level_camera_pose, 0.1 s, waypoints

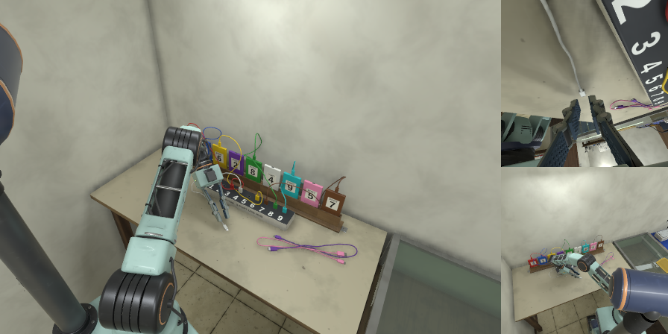R -79 817 739, 38 70 -60, 85 0 53, 20. Base. Camera 865, 2 62 78, 100 -3 0
R480704435538570440585500553020 B500500500

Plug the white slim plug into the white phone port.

R482711431537571440585499552020
